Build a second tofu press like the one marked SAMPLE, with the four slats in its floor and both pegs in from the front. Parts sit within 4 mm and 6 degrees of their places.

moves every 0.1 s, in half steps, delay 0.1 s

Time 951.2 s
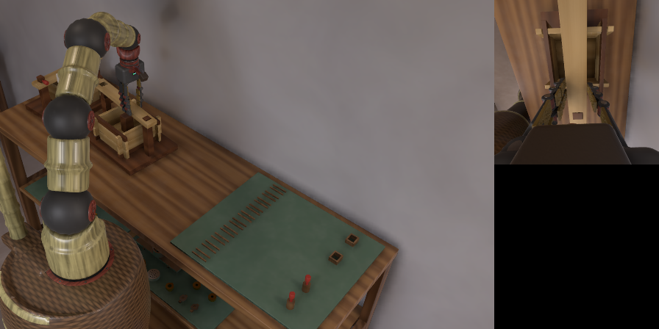C540 R412782661498600502569500572043e408665565

hold
hold
R501494496
hold
hold
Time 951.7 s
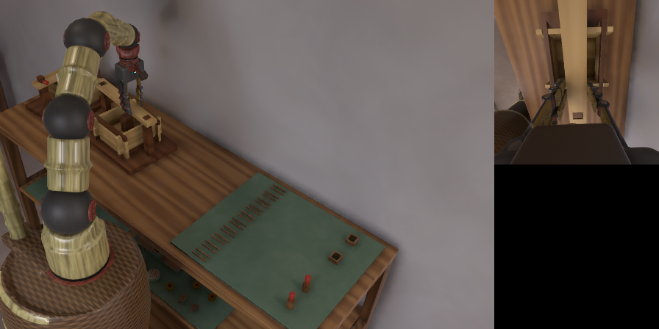C540 R412782661498600502569500572043e408665565

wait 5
R500496498
R498496500
R498498500
R498500498
R500504498
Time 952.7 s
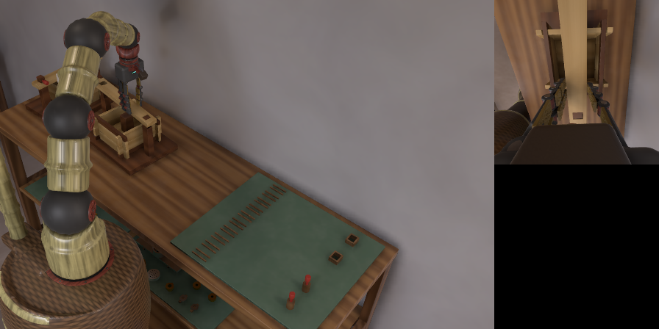C540 R412782661498600502569500572043e408666565

R500506496
R501506496
hold
hold
